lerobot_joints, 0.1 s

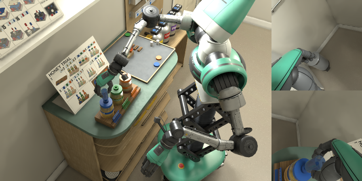R joints 100 15 -105 81 66 -53 58, 576 61 1019, 2 1 -100, 94 34 3, 26, tips 10 26 123, 25 66 125, 8 68 125, -10 43 56, -22 42 51. L joints -24 41 34 132 29 -86 38, 348 454 971, 0 1 -100, -82 -57 -1, 96, tips 15 12 123, 21 -106 124, 4 -106 125, -12 -107 122, -28 -104 102. Torso joints 322. Base. Camera 448 1001 2083, -3 -67 -74, -100 5 -1
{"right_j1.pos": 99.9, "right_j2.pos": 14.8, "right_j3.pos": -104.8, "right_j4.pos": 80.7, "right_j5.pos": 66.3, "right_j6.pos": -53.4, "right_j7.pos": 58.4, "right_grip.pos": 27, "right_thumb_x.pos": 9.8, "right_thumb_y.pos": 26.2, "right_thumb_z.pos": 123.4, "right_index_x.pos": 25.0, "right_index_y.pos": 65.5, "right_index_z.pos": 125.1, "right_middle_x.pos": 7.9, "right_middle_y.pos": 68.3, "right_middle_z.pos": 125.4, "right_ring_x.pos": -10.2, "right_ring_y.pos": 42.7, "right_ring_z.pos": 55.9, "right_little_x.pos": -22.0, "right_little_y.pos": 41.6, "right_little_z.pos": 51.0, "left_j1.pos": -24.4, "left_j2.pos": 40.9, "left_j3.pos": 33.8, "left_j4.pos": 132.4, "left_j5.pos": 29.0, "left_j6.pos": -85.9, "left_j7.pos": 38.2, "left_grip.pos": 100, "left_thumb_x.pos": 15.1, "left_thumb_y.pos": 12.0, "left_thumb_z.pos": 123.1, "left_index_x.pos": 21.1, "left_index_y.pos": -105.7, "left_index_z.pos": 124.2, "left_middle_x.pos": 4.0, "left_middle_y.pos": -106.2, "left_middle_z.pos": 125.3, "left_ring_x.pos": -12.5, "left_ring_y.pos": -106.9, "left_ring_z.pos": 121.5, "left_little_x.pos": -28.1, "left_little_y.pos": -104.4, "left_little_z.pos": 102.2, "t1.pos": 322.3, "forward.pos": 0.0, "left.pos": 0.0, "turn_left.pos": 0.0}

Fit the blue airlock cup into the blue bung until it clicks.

{"right_j1.pos": 98.2, "right_j2.pos": 14.2, "right_j3.pos": -105.6, "right_j4.pos": 79.5, "right_j5.pos": 65.5, "right_j6.pos": -52.5, "right_j7.pos": 58.4, "right_grip.pos": 9, "right_thumb_x.pos": 20.8, "right_thumb_y.pos": 73.2, "right_thumb_z.pos": 99.4, "right_index_x.pos": 20.2, "right_index_y.pos": 40.9, "right_index_z.pos": 115.1, "right_middle_x.pos": 5.4, "right_middle_y.pos": 43.1, "right_middle_z.pos": 113.9, "right_ring_x.pos": -10.7, "right_ring_y.pos": 42.5, "right_ring_z.pos": 55.9, "right_little_x.pos": -21.4, "right_little_y.pos": 40.8, "right_little_z.pos": 51.7, "left_j1.pos": -23.8, "left_j2.pos": 41.3, "left_j3.pos": 33.2, "left_j4.pos": 131.9, "left_j5.pos": 29.1, "left_j6.pos": -86.0, "left_j7.pos": 38.4, "left_grip.pos": 100, "left_thumb_x.pos": 15.1, "left_thumb_y.pos": 12.0, "left_thumb_z.pos": 123.1, "left_index_x.pos": 21.1, "left_index_y.pos": -105.7, "left_index_z.pos": 124.2, "left_middle_x.pos": 4.0, "left_middle_y.pos": -106.2, "left_middle_z.pos": 125.3, "left_ring_x.pos": -12.5, "left_ring_y.pos": -106.9, "left_ring_z.pos": 121.5, "left_little_x.pos": -28.1, "left_little_y.pos": -104.4, "left_little_z.pos": 102.2, "t1.pos": 321.6, "forward.pos": -0.1, "left.pos": 0.0, "turn_left.pos": 0.0}
